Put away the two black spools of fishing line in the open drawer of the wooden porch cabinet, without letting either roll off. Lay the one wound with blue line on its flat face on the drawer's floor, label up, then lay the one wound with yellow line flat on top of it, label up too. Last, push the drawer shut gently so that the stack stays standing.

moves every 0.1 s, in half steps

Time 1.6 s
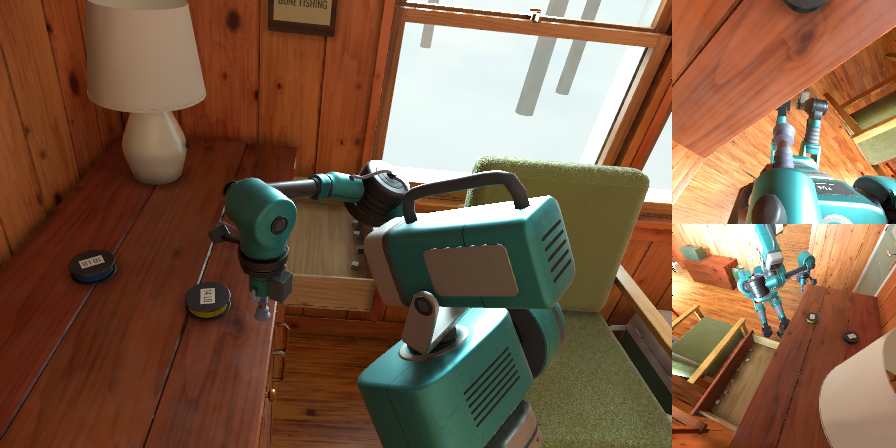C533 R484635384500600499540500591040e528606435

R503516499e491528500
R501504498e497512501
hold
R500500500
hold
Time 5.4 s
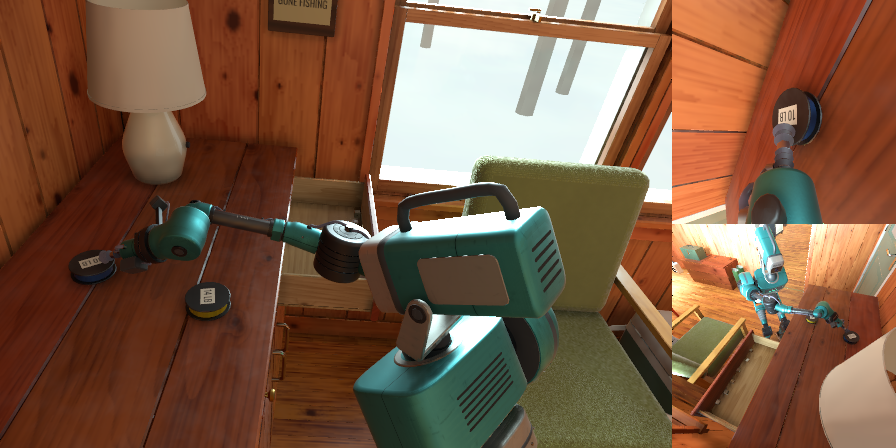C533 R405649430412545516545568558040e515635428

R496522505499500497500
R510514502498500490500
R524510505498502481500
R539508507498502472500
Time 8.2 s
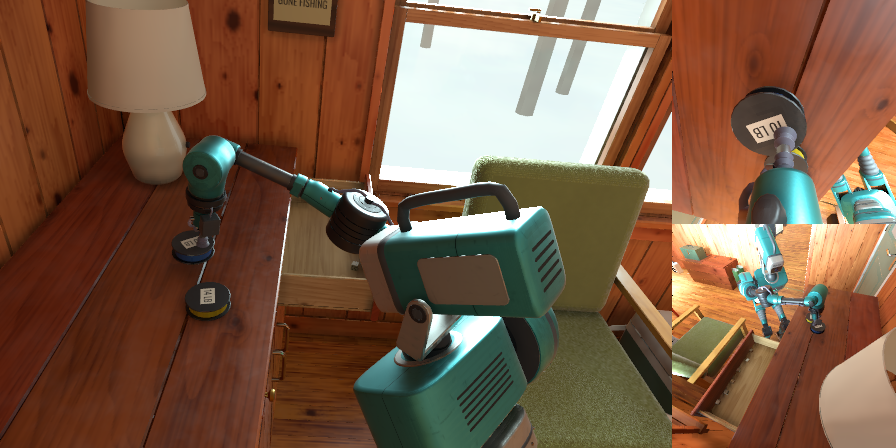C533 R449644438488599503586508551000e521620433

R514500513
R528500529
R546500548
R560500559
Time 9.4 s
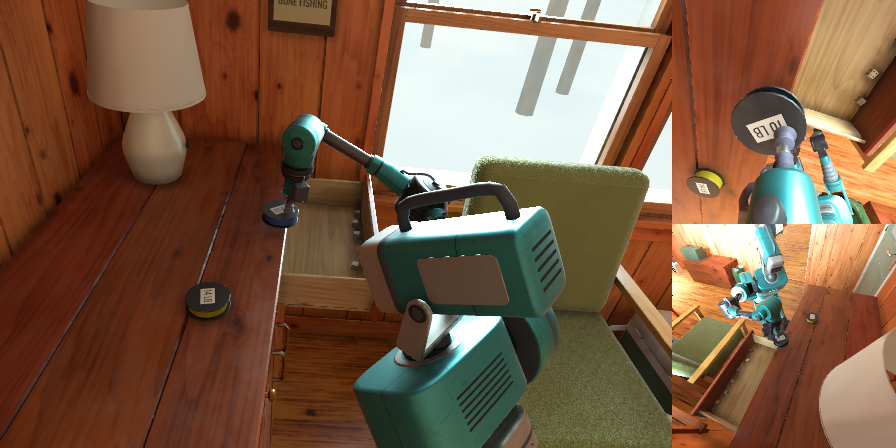C533 R490644476489599503586508551000e558625465

R590506549498500495500
R586520543498500495500e575504520
R568548534500500496500e573510514
R549574523499500497500e558530512
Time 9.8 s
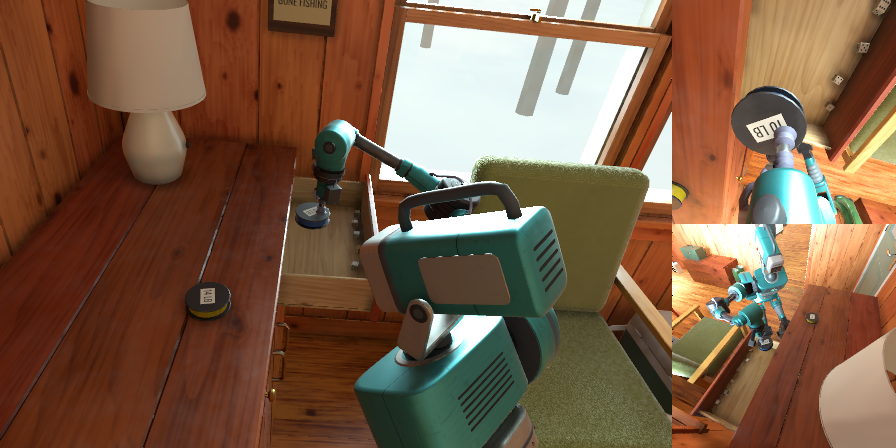C533 R507652484492600503586505551000e574627469

R527592513e540542510
R511598505
R502602501
R499602502
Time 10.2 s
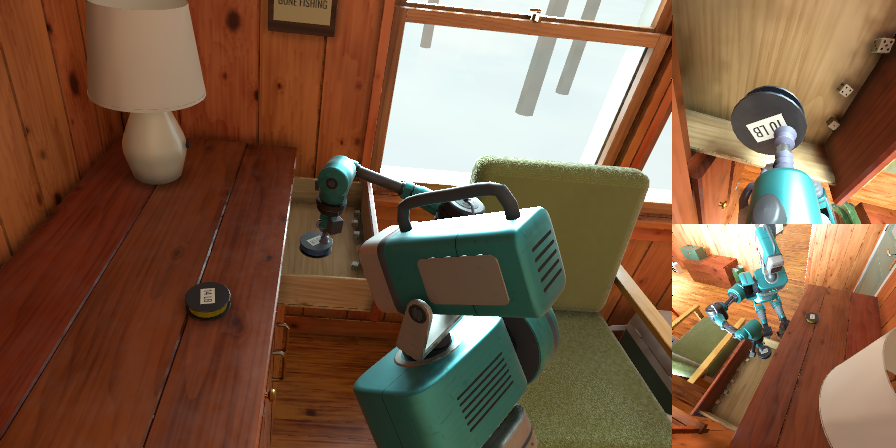C533 R509674486493600502586505551000e580637471

R500596500
R498588499
R498566499
R500546500
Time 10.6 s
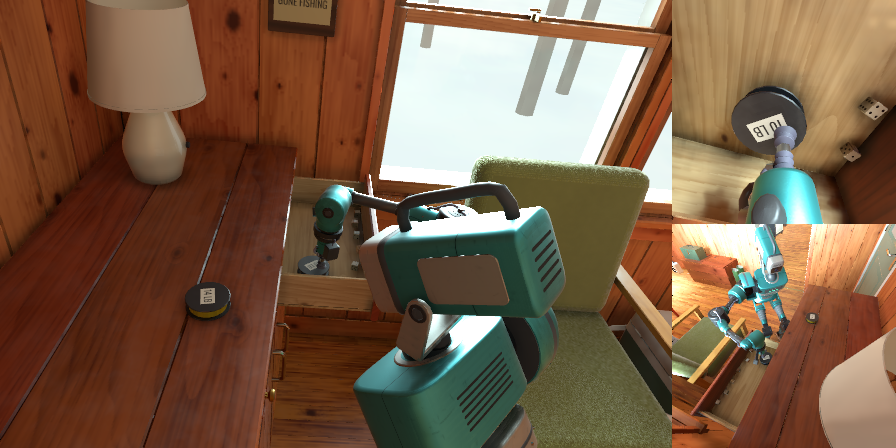C533 R509691486493600502586505551000e581645471

R500530500
R500522500
R500512500
hold
hold
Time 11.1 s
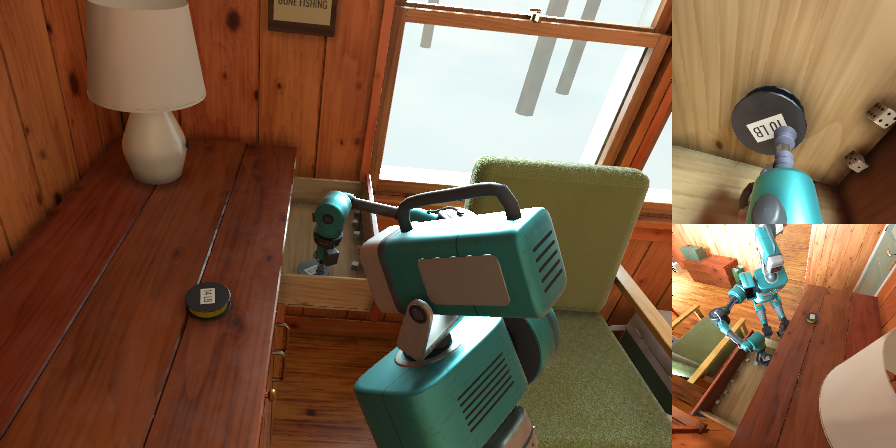C533 R509694486492600502586506551000e581647471

R500510500501500498530
hold
hold
hold
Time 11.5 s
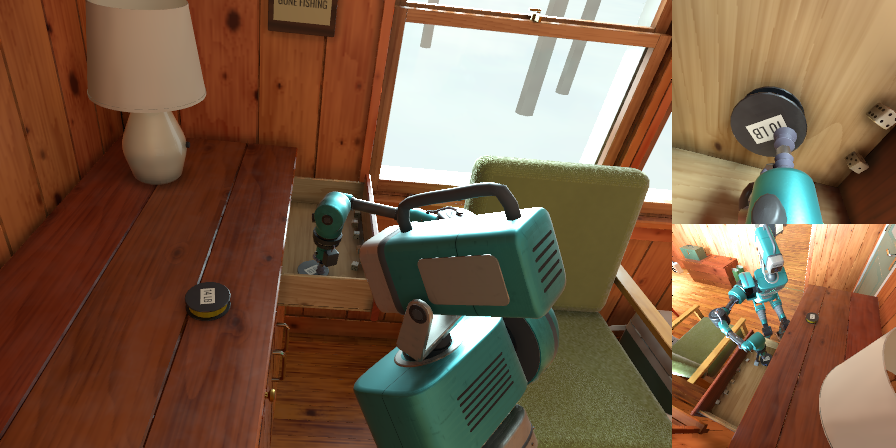C533 R509695486493600502586505551040e581647471

hold
hold
R501492498
R501474498499500502500
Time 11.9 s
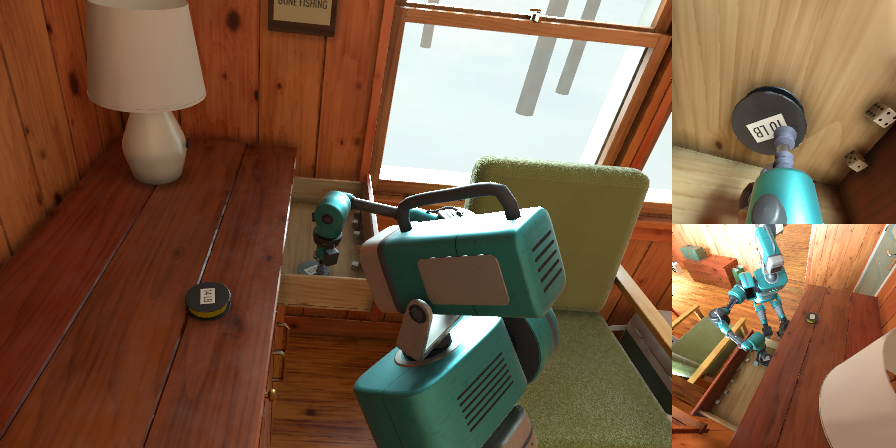C533 R509693485493600502586505551040e581647471

R499448497
R497422496499500506500
R495404496500500509500
R496398494502500510500
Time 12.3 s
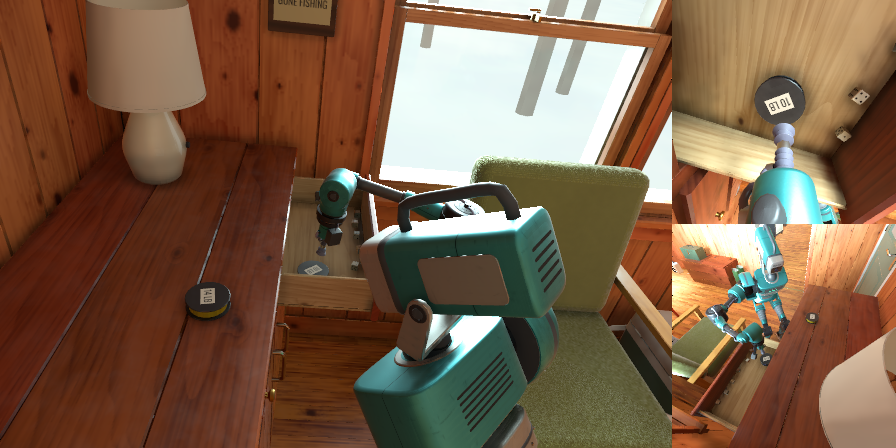C533 R509675485487599502586510551040e582641471

R494396493500500509500
R496396494500500509500
R492400485501500512500
R482404472501500512500
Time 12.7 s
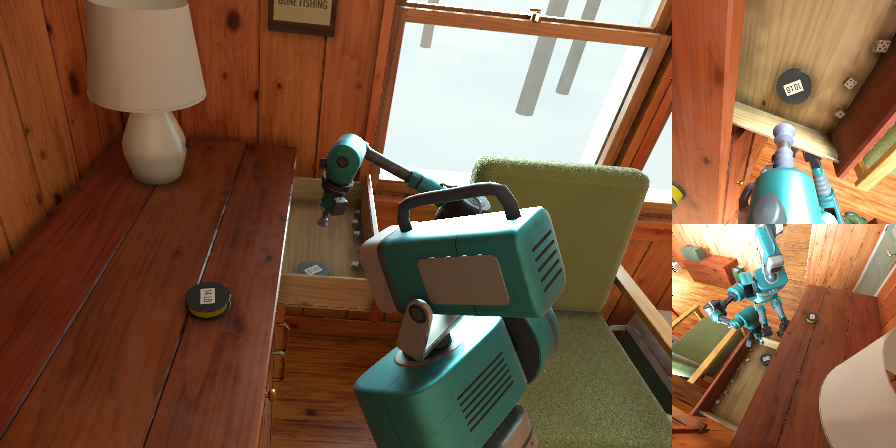C533 R507656483480598503585516551040e582633471

R470416455500500513500
R461436437501500516500
R454458423501500516500e474476494
R448476413501500516500
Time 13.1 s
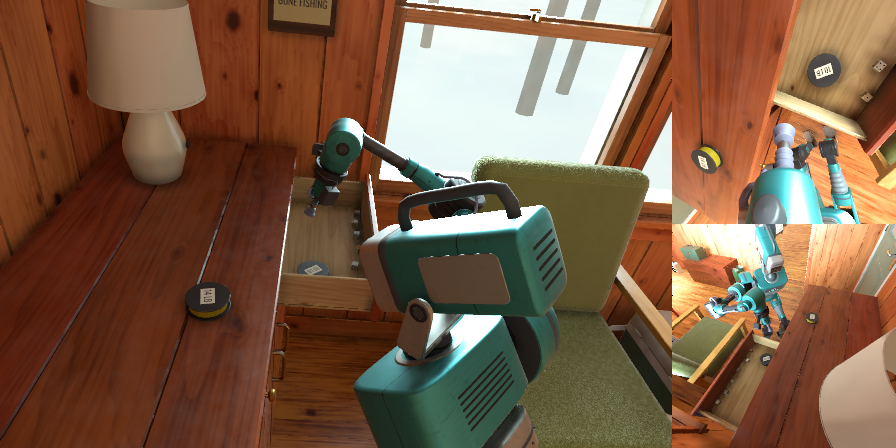C533 R498640467468595504582526551040e577627470

R445490410500500513500
R445496410500500513500
R447496411501500516500
R446496413501500516500
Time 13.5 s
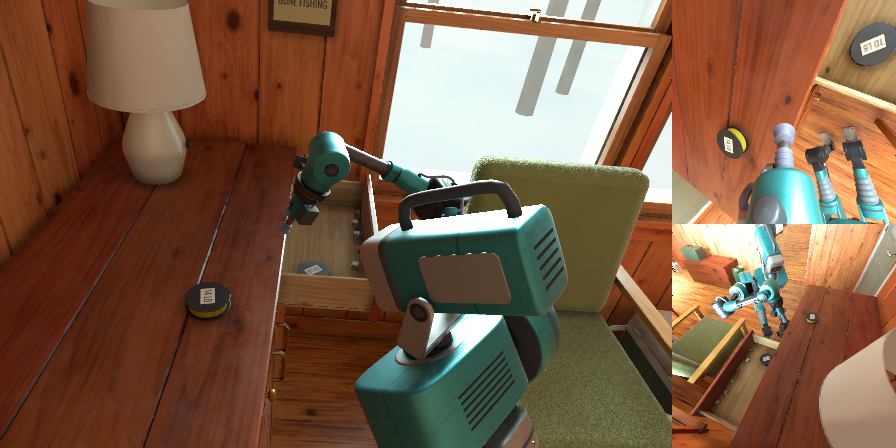C533 R486639447458590506579534551040e567625468

R444496412499498515500
R445494410499498515500
R447494411502500514500
R447496411502500514500
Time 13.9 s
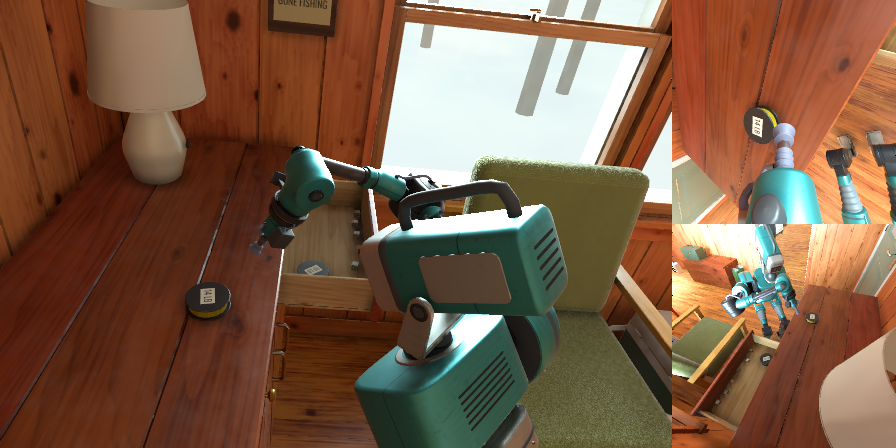C533 R474638427448585506575542552040e554623463

R452496420500500513500
R460496435499500511500
R471498453500500509500e469486477
R481500469501500507500e484488486
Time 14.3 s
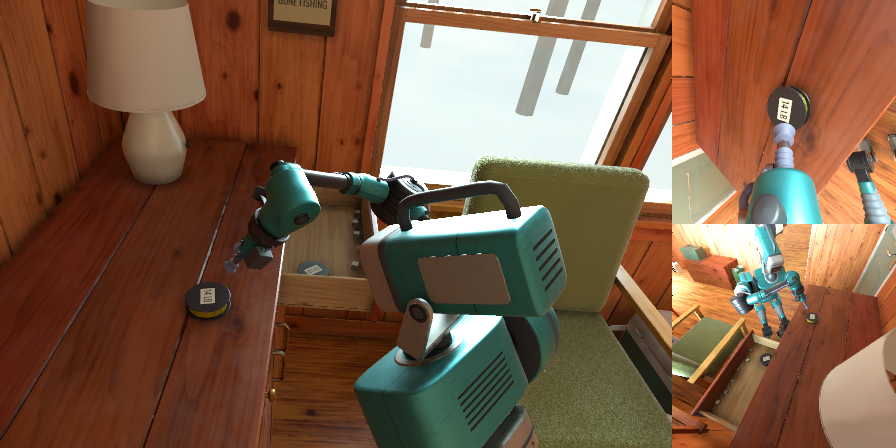C533 R466637414442581506571547552040e544620456

R491498482e493492492
hold
hold
hold
hold
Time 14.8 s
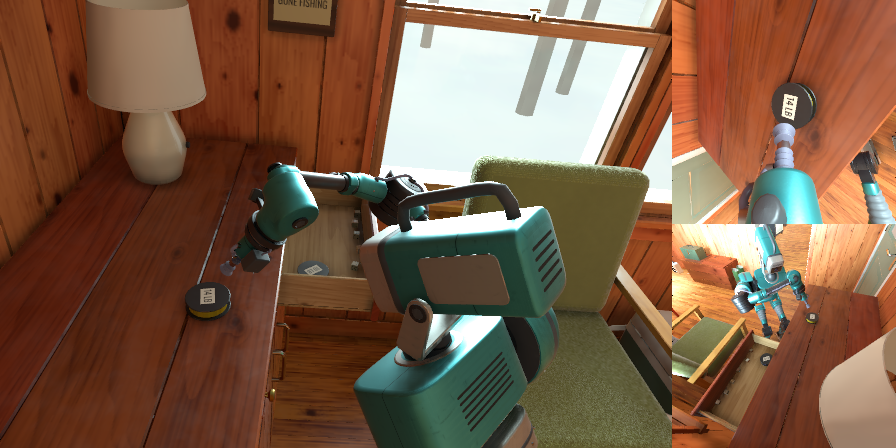C533 R465637413441581506571548552040e542619455

R496506500498500495500
R491512500498500486500
R487520500498500477500
R484524501498500472500
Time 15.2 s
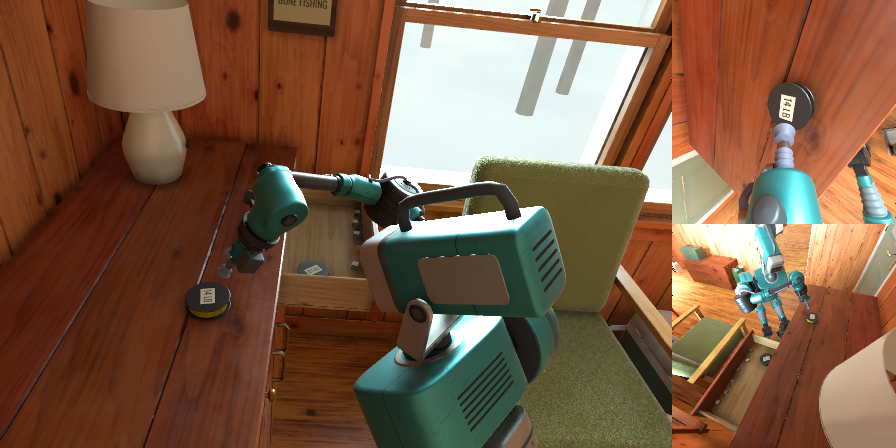C533 R464640413449586505575541552040e539619453

R479528501497500470500
R477530502496500467500
R479530501497500465500
R482530500497500468460
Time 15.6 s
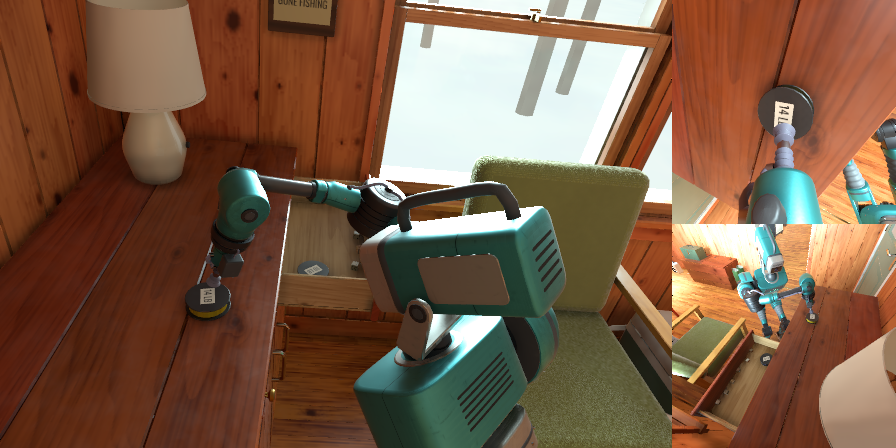C533 R459646413472596503583522551040e530621445

R487532500499500475500
R491532500497500483500
R496528500499500488500
R497522501
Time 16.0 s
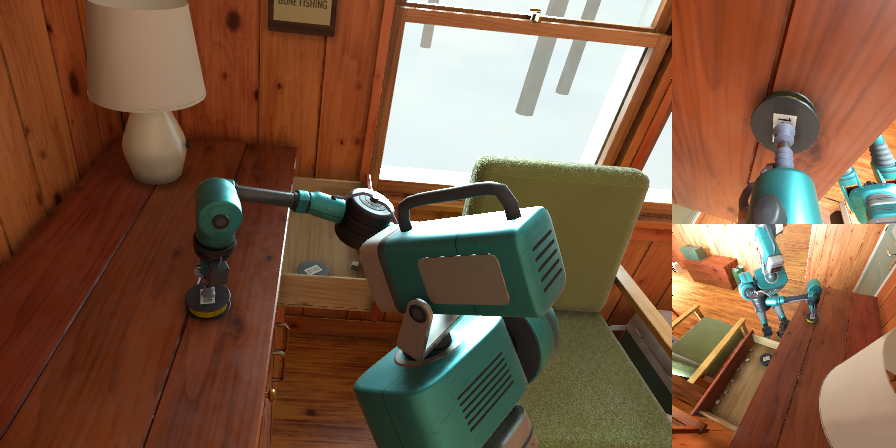C533 R457653413487599501586511551000e525624440

R500508500501500498500
R502496501
R502474505
R505454513
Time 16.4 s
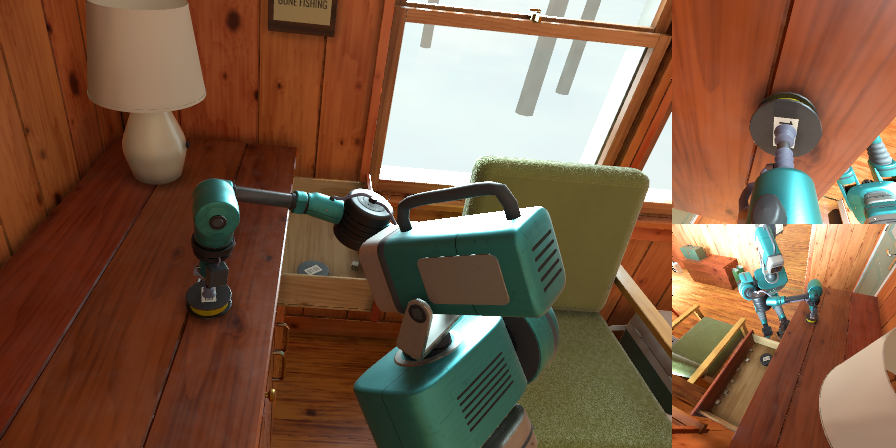C533 R457651414488599501586509551000e525623440

R508454519
R511466523
R508484515
R502494505
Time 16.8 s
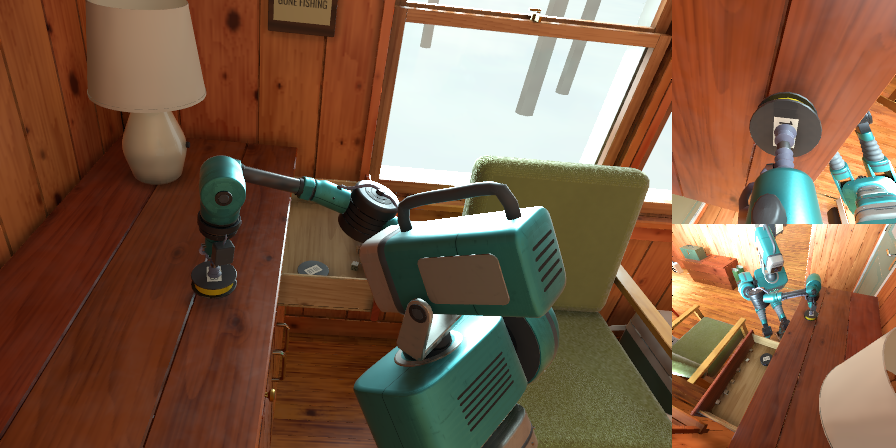C533 R459644418488599501586510551000e527619441

hold
R500500500
R503500504
R509500518
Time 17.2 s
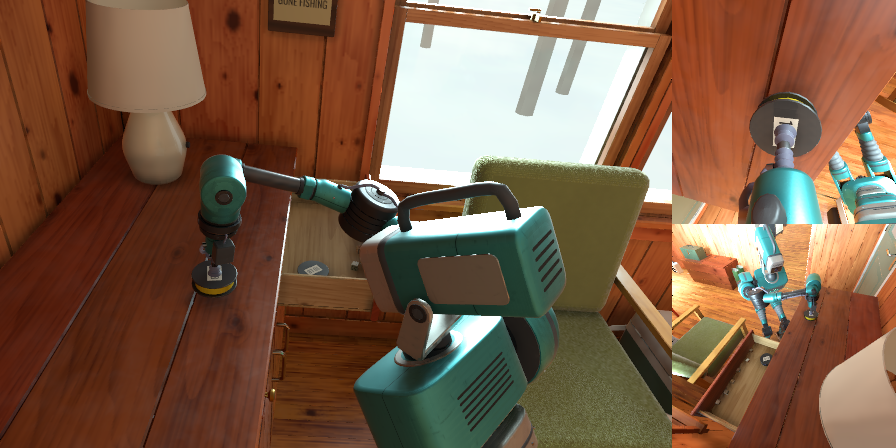C533 R459644418488599501586510551000e527619441

R516500536
R527500559
R537500577
R542500589
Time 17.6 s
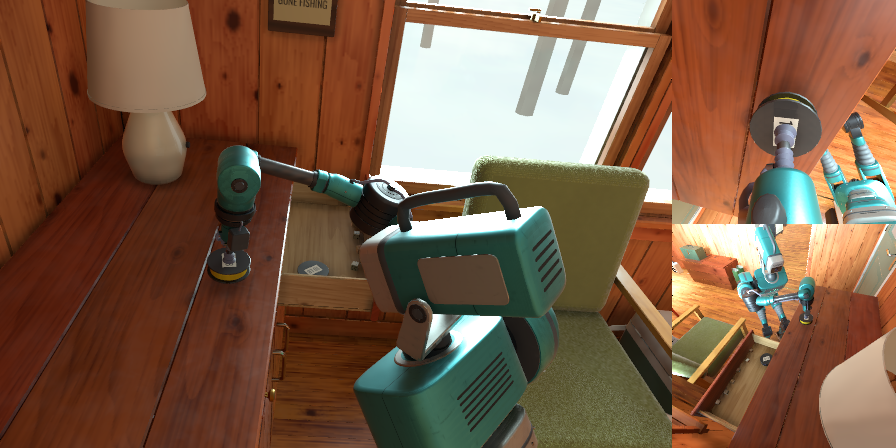C533 R465644430488599501586510551000e534620449

R542500593
R541500595500502500500
R542500593
R544500594
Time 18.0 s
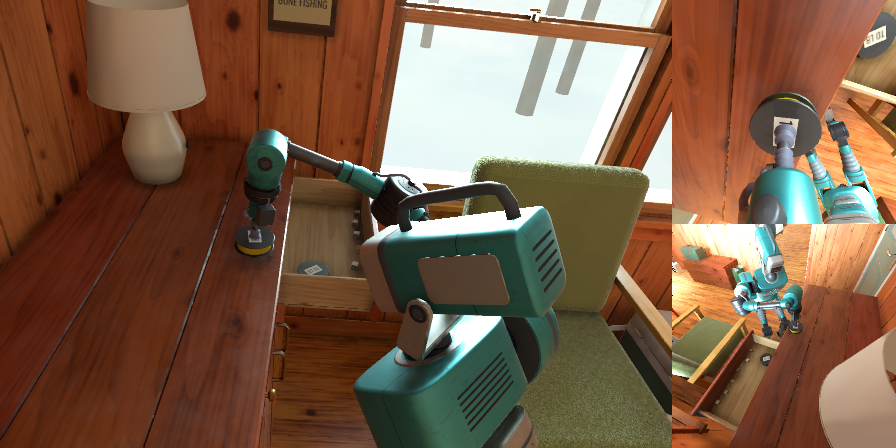C533 R474644451488599501586510550000e545622458

R547500593
R550500590
R557500585501500498500
R568500576499502497500
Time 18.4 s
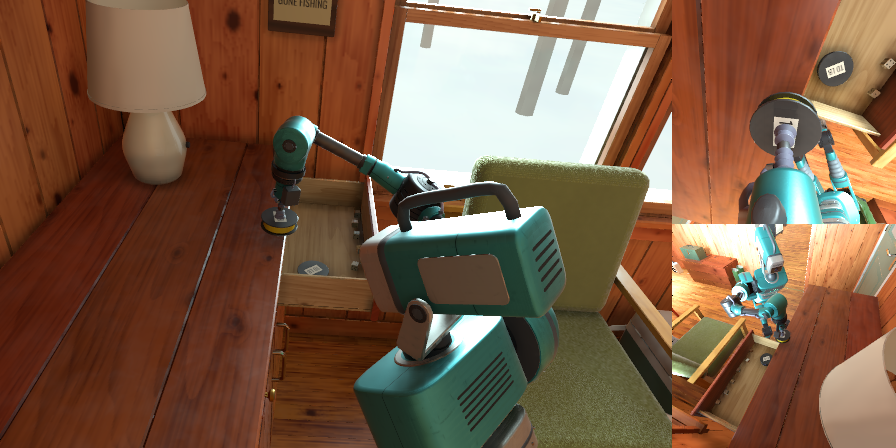C533 R485644471488599501586510550000e556623464

R574502568500502496500
R576518558
R571538547500500496500
R552566531
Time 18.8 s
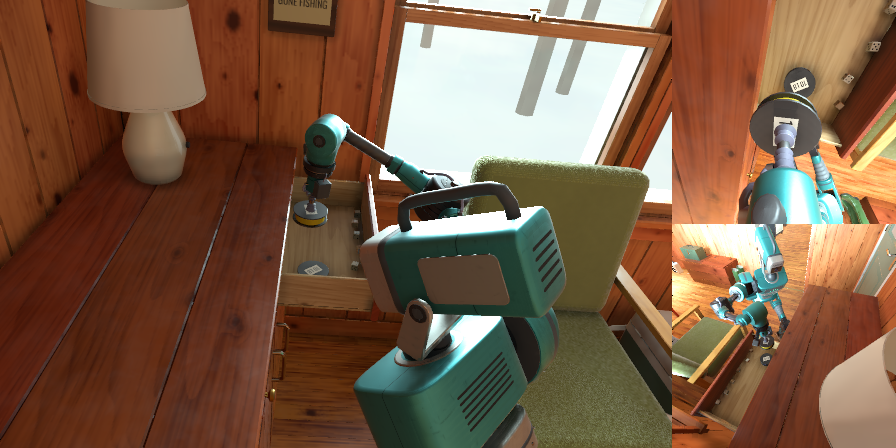C533 R502648484491600501587507549000e570627469

R525590516
R510600507
R501600503
R497596501e507536503
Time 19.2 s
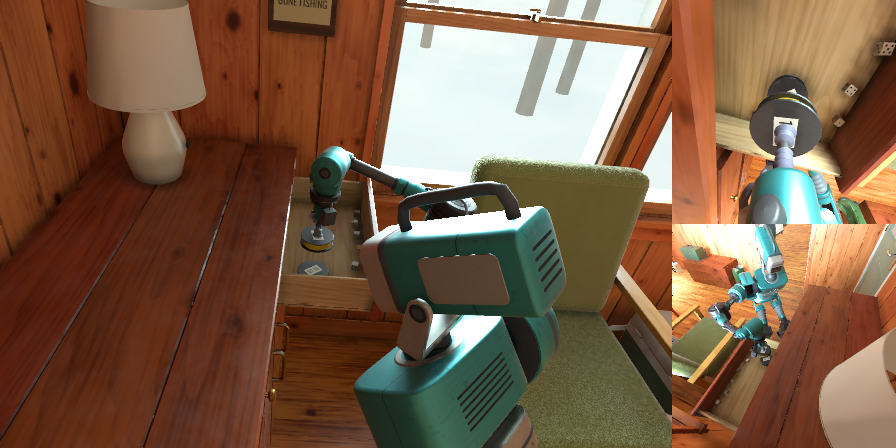C533 R505669486492600501587507549000e576637471

R497588501e504530502
R498568499
R501548498
R501532498
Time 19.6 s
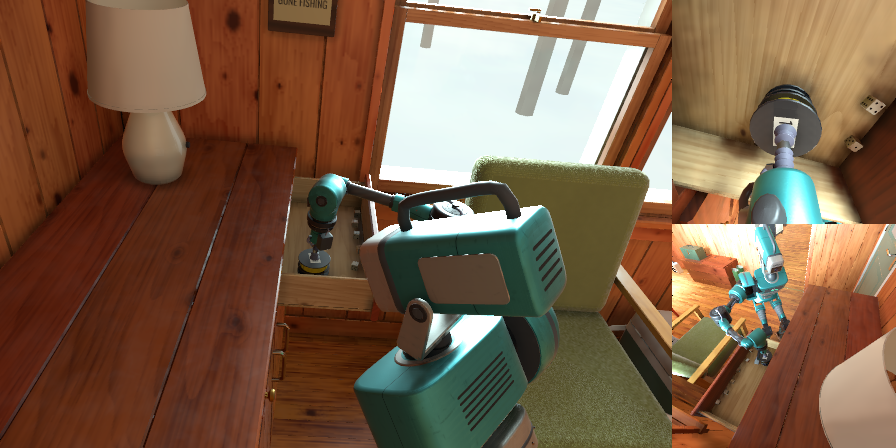C533 R505685486492600501587507549000e577643471

R500522500
hold
R500504500
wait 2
R500504500500500500530
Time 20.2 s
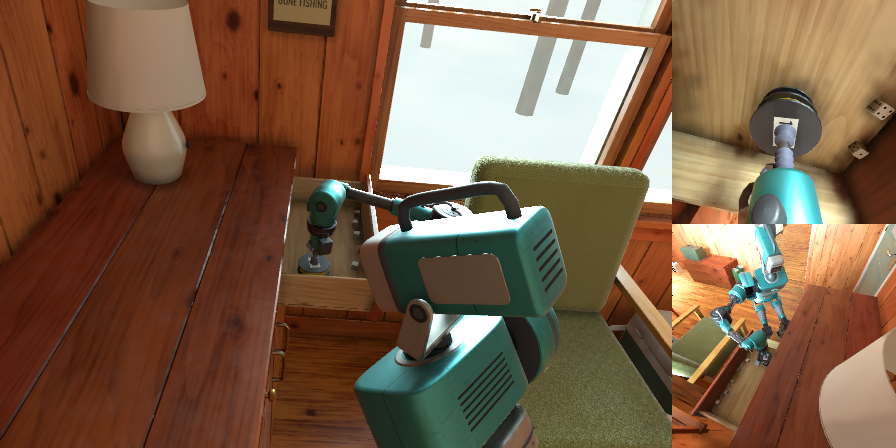C533 R505687486492600501587507549000e577644471

hold
hold
hold
hold
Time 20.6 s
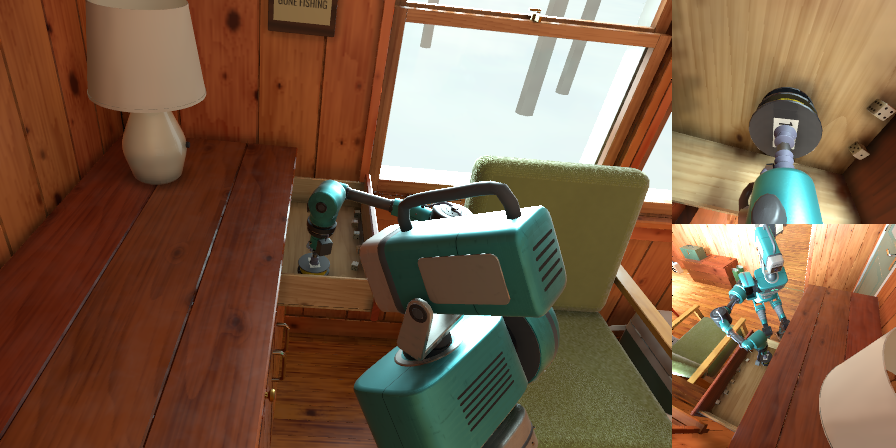C533 R505688486492600501587507549040e577644471

hold
R500492500
R502474501499502502500
R503450504499504506500
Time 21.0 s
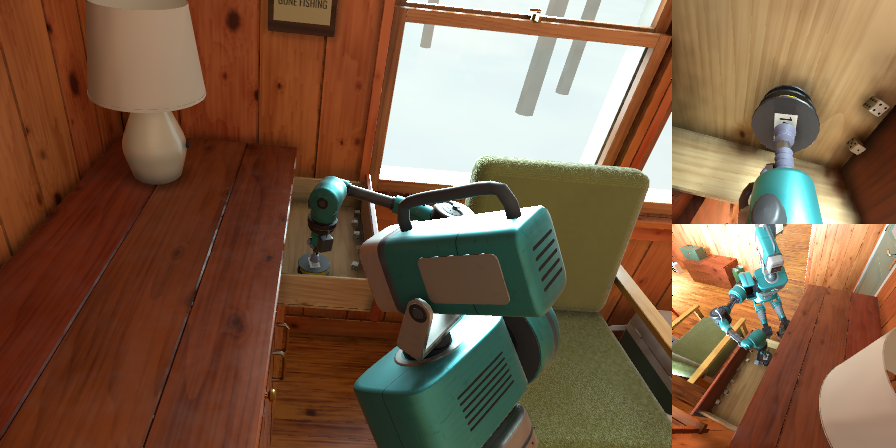C533 R505684486490600501587508548040e577643471

R506426505499506515500
R516414508499508522500
R532412511497510525500
R555430515496510527500
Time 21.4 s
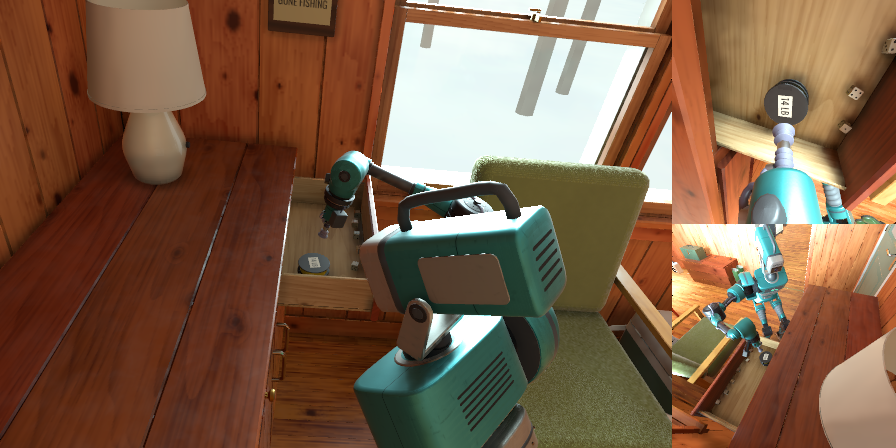C533 R510665488474596500587524542040e586639471

R577456519496510527500
R591480523496510527500
R597494524495508524500
R597498524495508524500
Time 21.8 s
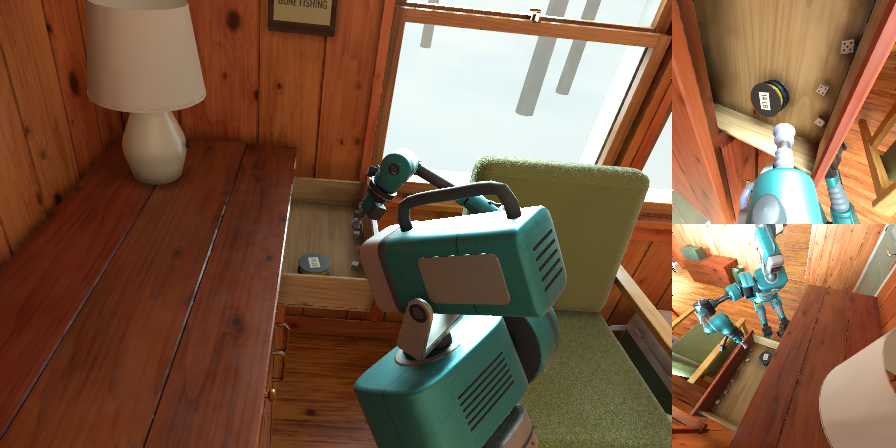C533 R530661493456590500584541535040e609640467

R598500522495508524500
R597508524493508523500
R593520524493508525500
R573544523492508527500
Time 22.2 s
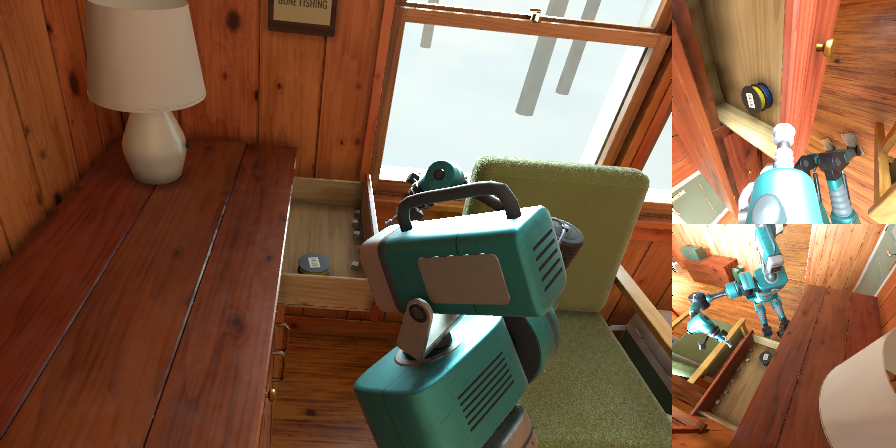C533 R551664499439579500576559528040e630640455

R545572521493506525500
R516586518494506522500
R491582514496506518500
R476562509497504512500
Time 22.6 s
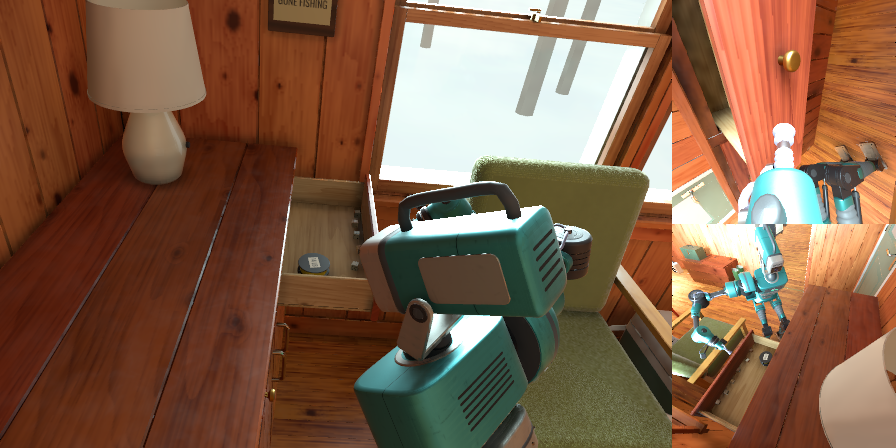C533 R553682502428569499568570522040e635641451

R465534503
R470512499
hold
hold
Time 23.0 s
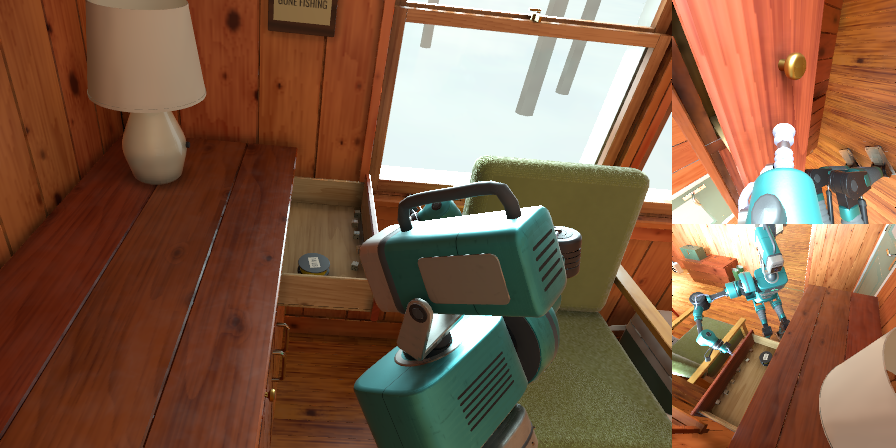C533 R548684502427569499567571521040e632643454

hold
R488500501
R478500501
R473500501
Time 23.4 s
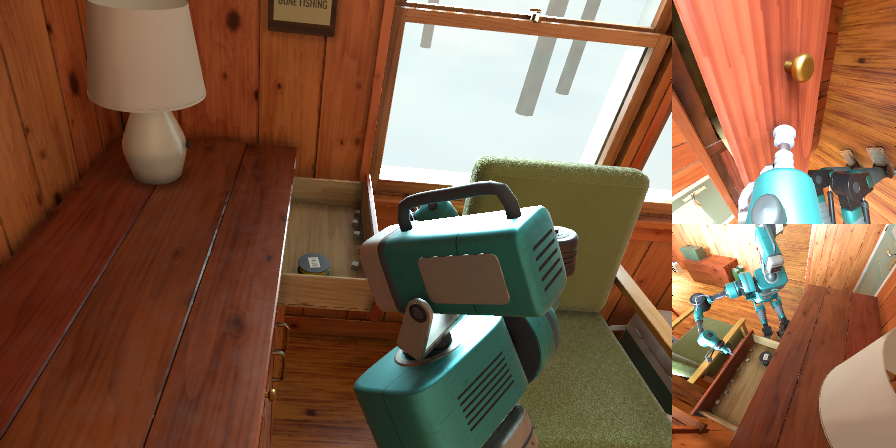C533 R546685502427569499567571521040e630644455

R471498500
R463500498
R454502498
R444500498e467504522
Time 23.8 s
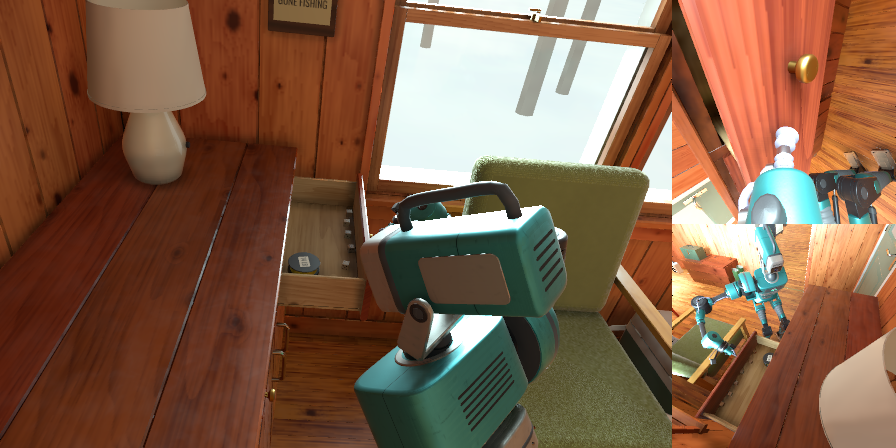C533 R539684502427569499567571521040e626646458

R436500499e459504525
R434500500
R436502499500500500500
R436500499
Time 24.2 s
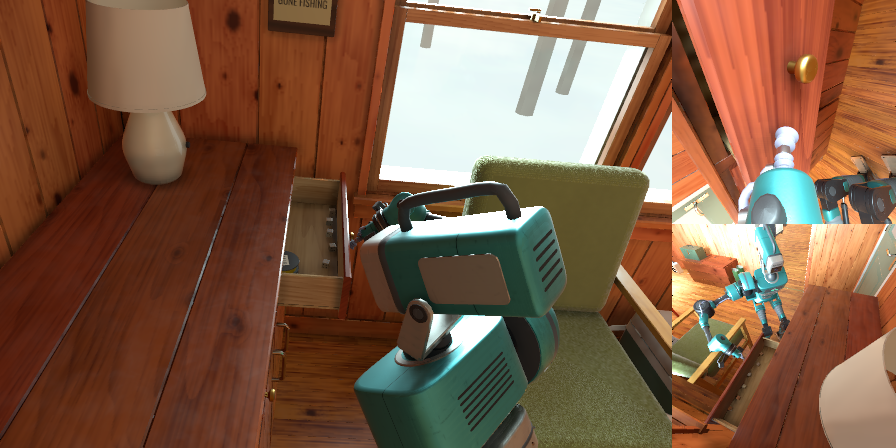C533 R525684502427568499567571521040e617647463

R435500498
R435500498
R435500498
R435502498
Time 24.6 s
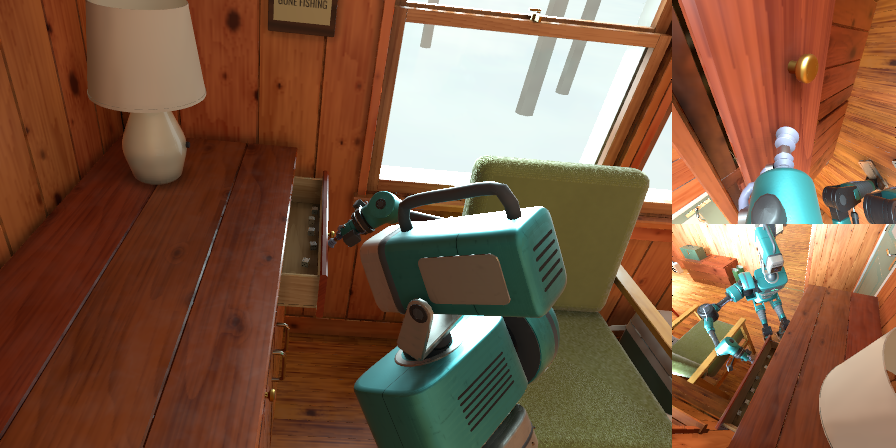C533 R511684502427568499567571521040e607649467

R435502498
R436500499
R436500499
R439500498
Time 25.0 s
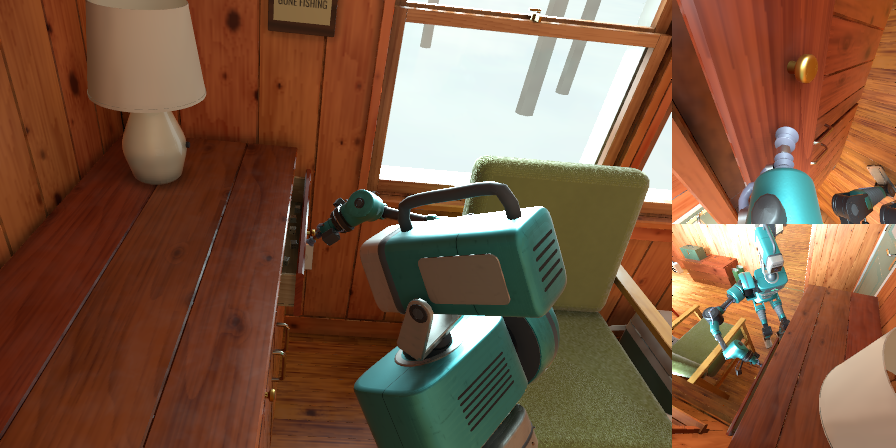C533 R500684502427568499567571521040e595650470

R445500499
R457500497
R466502497
R472502498
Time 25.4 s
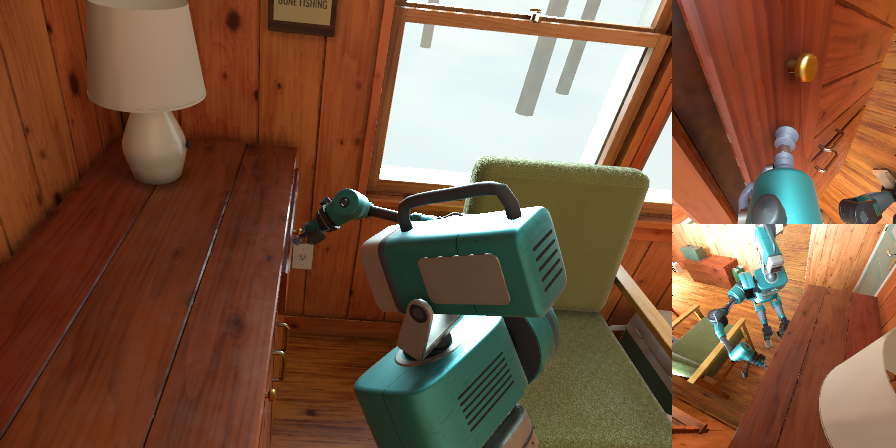C533 R490684502427568499567571521040e586650471

R478500499
R481500498
R478502499
R478502499
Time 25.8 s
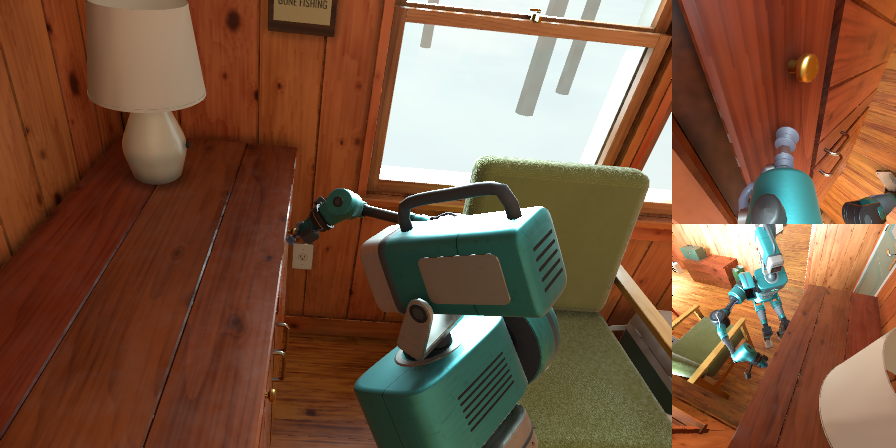C533 R487684502427568499567571521040e582650471

R481502498
R486500498
hold
hold
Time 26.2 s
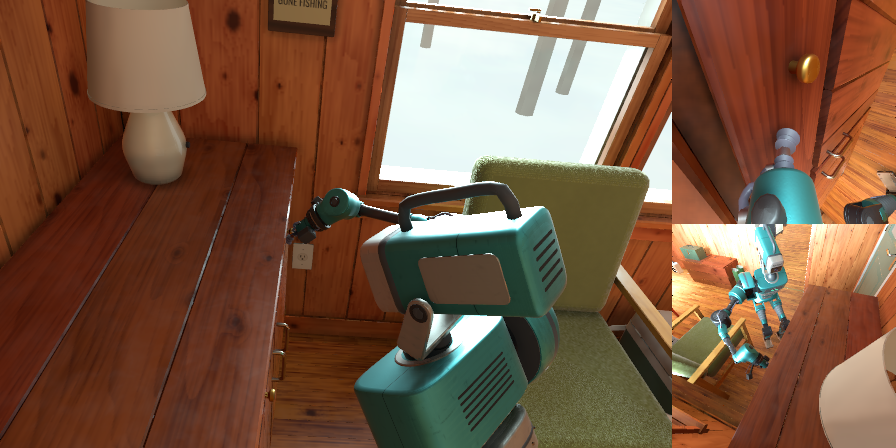C533 R485684502427568499567571521040e580651470

R508494497
R523486498499500497500
R545480499501500494500
R564474501502500492500
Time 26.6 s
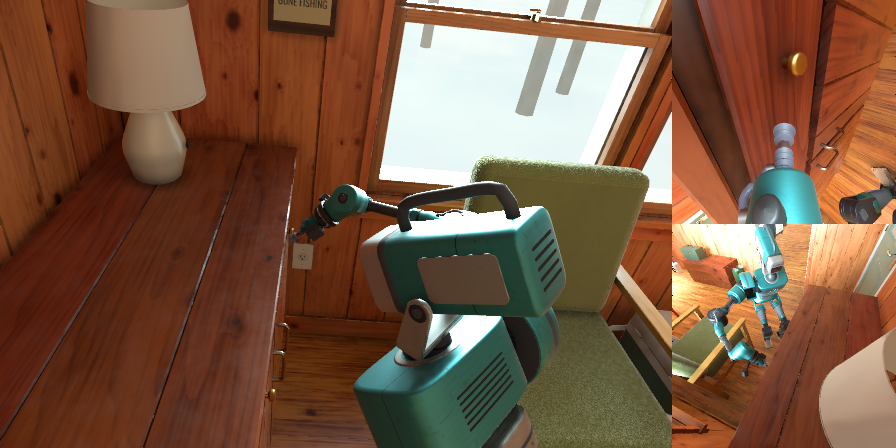C533 R492681502429570500569570522040e586648471

R571470500499500493500
R566470500499500493500
R554476499499500493500
R538482500
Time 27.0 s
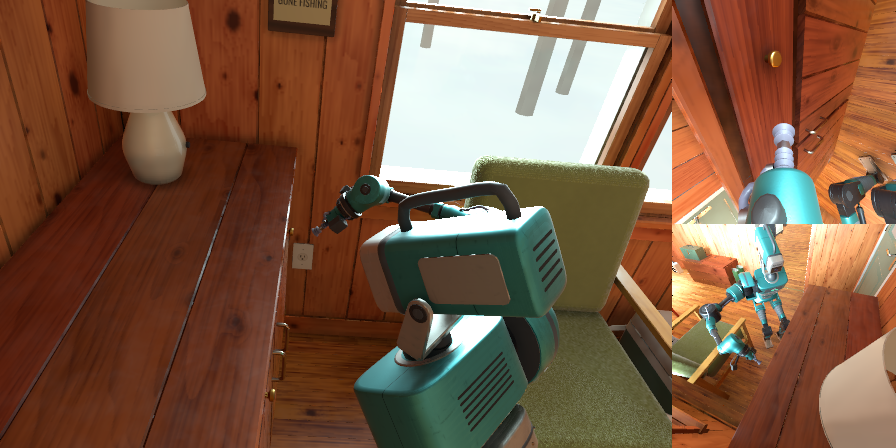C533 R504675502432573500572566521040e597644470

R520492500
hold
hold
hold
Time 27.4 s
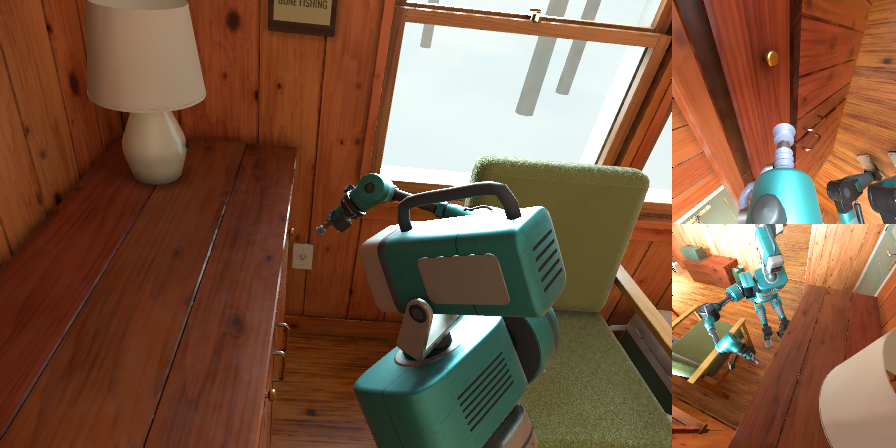C533 R507674502432574500572566521040e600644469

hold
hold
hold
hold
